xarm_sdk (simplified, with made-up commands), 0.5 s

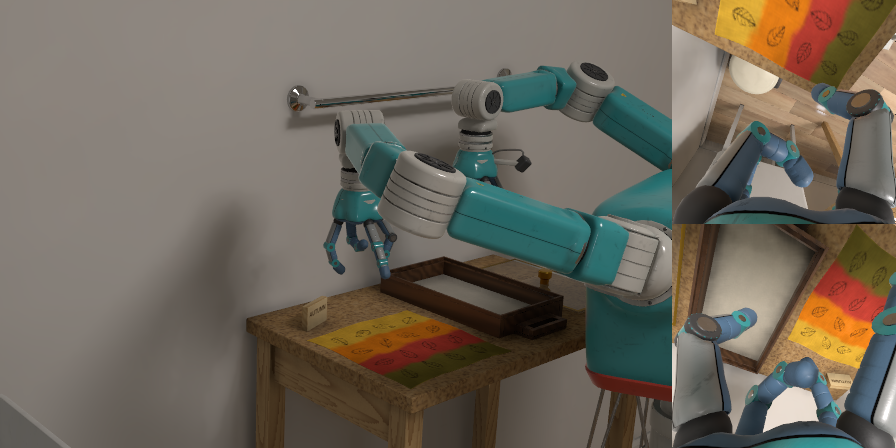R 420 11 196, -2 -2 -100, 54 84 -3, 57, tips 0 -40 123, 98 0 107, 0 31 124, 17 0 79. L 462 319 174, -3 -1 -100, -53 -85 3, 57, tips 0 40 123, -17 0 79, 0 -30 124, -97 0 107. Base. Camera -392 1640 672, 54 -80 -27, -82 -57 3
right.set_servo_cartesian([420.2, 10.8, 196.5, -178.4, -0.5, 147.6])
right.set_gripper_position(383)
right.move_thumb(0.0, -39.7, 123.1)
right.move_index(98.2, 0.0, 106.6)
right.move_middle(0.0, 30.5, 123.6)
right.move_ring(17.1, 0.0, 79.2)
left.set_servo_cartesian([462.0, 319.3, 173.7, 178.5, 0.8, -31.9])
left.set_gripper_position(385)
left.move_thumb(0.0, 40.3, 123.3)
left.move_index(-17.3, 0.0, 79.3)
left.move_middle(0.0, -30.2, 123.5)
left.move_ring(-97.0, 0.0, 107.2)
base.move(0.0, 0.0, 0.0)

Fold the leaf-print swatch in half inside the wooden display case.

right.set_servo_cartesian([422.3, 32.6, 161.6, -177.6, -0.9, 127.8])
right.set_gripper_position(382)
right.move_thumb(0.0, -39.4, 123.6)
right.move_index(98.3, 0.0, 107.1)
right.move_middle(0.0, 30.5, 123.1)
right.move_ring(17.1, 0.0, 79.0)
left.set_servo_cartesian([466.5, 307.4, 143.9, 177.5, 0.3, -52.3])
left.move_thumb(0.0, 40.1, 123.3)
left.move_index(-17.3, 0.0, 79.1)
left.move_middle(0.0, -30.5, 124.0)
left.move_ring(-97.8, 0.0, 106.0)
base.move(0.2, 0.0, 0.0)
